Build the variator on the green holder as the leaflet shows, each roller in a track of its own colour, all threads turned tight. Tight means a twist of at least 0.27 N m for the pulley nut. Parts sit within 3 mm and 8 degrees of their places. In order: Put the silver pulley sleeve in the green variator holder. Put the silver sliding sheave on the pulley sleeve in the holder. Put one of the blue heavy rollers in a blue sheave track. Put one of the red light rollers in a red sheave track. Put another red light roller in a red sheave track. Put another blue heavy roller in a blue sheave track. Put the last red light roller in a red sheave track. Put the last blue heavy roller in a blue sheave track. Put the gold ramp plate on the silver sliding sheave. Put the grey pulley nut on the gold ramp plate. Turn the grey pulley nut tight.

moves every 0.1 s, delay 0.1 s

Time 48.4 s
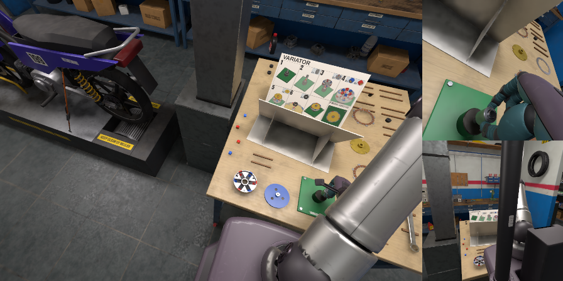C558 R620706313498600501557500582010t516529624i516563626m507545563r490543555l478542551e597567297

R500507499t503512497
R500507499
R500507499
R499507500
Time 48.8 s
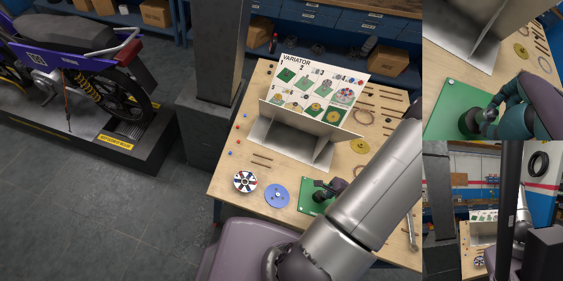C558 R620708313498600501557500582010t517529624i516563626m507545563r490543555l478542551e598570298

R499507499
R499508499
R499508499
R499507499
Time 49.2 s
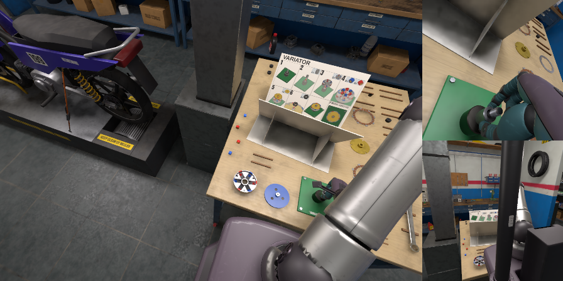C558 R620711313498600501557500582010t517529624i516563626m507545563r490543555l478542551e599573300

R499506499t500512497
hold
R499499499
hold
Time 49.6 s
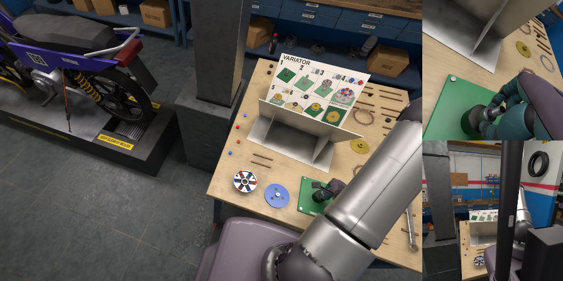C558 R620712313499600501557500582010t517529624i516563626m507546562r490543555l478542551e600574301

hold
hold
hold
hold
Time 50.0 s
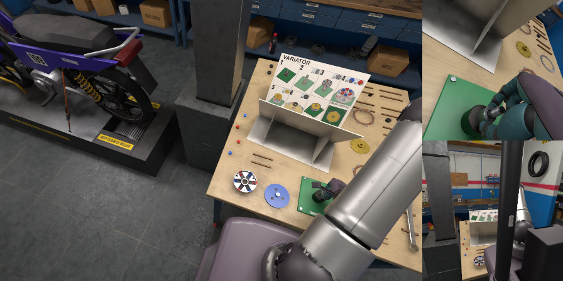C558 R620712313498600501557500582010t517529624i516563626m507546563r490543555l478542551e599574300

Rt500507498i501493498
Rt500501500i500499500
R500500500t500498500i500502500
Rt500496500i500504500
Rt500495500i500504500
Ri500503500
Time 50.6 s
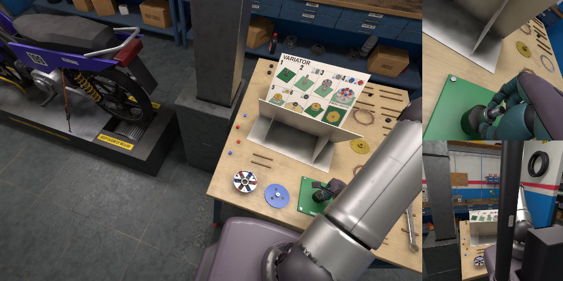C558 R620712313498600501557500582015t516526624i516566626m507546563r490543555l478542551e599574300

Rt500499500
hold
R499497499
R499493499
R499485499
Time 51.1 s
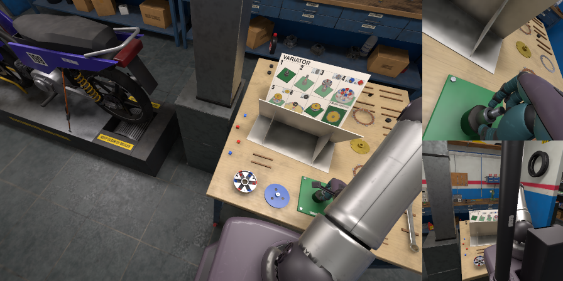C558 R620712313498600501557500582018t516524624i516568626m507546563r490543555l478542551e599574300

R498476499i500501500m500499505r500498504l501498504
R492470501t499495500i499506500m500498507l500499503
R482470504500501500500m500498507r500498506l501498505
R467476510t499496500m499500506l500500503
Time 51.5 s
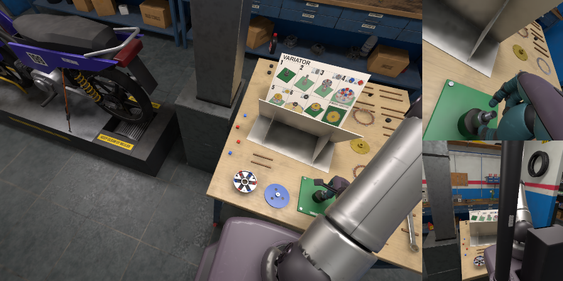C558 R619704313499600501557500582021t516522624i515572626m507544568r490541559l478540554e597568298

R452487515500501500500r500500504l500500503
R439497518499502500500m500500503r500500502l500500502
R430505520499502499500r500500502
R424509519499502499500r500500502l501500501
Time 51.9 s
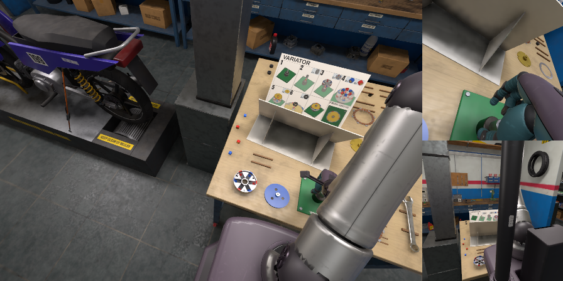C558 R604700318498600501558500581025t515519624i515575626m506543573r490541564l478540558e586562301

R422510519500502499500l501500501
R421510517500502499500
R421510515500502499500r500499501l500499501
R420509514499503500500
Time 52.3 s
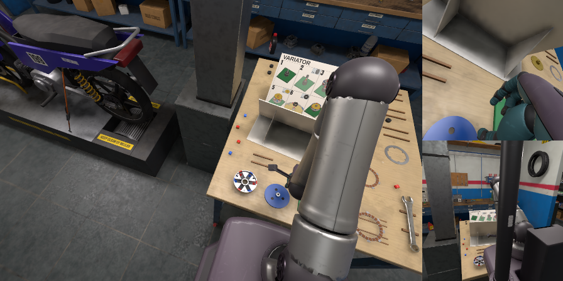C558 R580703324499600501560500580025t515519624i515575626m506543574r490541565l479540559e566565312

R420508513
R422508511499502500500
R428507509
R439506507500501500500
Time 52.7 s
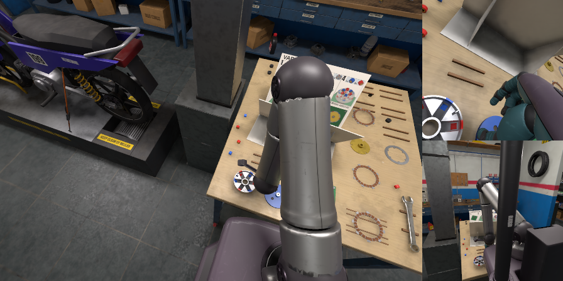C558 R556706329500600500562500579025t515519624i515575626m506543574r490540566l478539560e543567316

R455504505
R471503503500501500500
R485502501
hold
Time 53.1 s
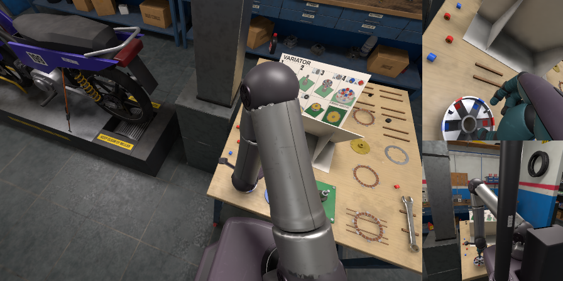C558 R542708331500600500562500578025t515519624i515575626m506543574r490540566l478539560e529569314

R498500499
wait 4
R501499499
R502499498
hold
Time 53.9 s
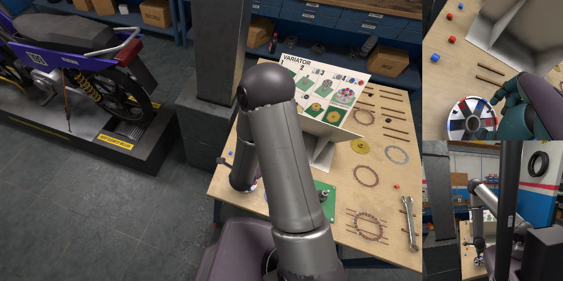C558 R541708331500600500563500578025t515519624i515575626m506543574r490540566l478539560e527569314

R502499498
hold
hold
R501503498
R501507498
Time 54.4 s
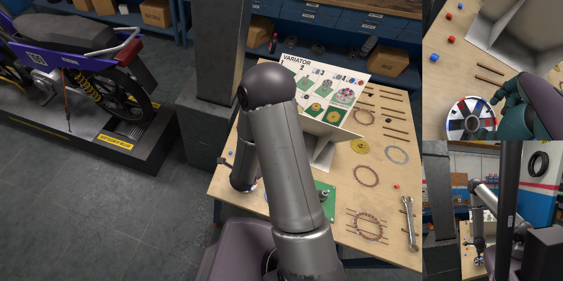C558 R541708331500600500563500578025t515519624i515575626m506543574r490540566l478539560e527569314

R501516498
R501523498
R501529497
R501532497
